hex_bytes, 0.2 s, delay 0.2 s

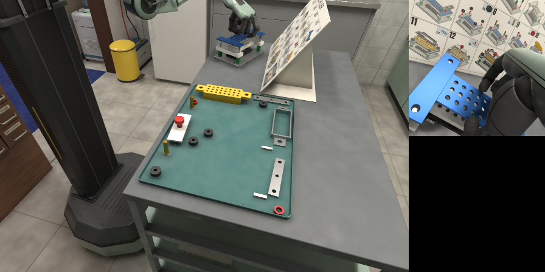R 166 400 1069, 3 100 4, 74 0 -67, 29, tips 22 23 130, 23 89 131, 8 54 76, -14 52 67. Camera 1370, 1 68 74, 100 -1 0

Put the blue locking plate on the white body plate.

7FA7FB822800800800E16800800800800800800800800800800800800
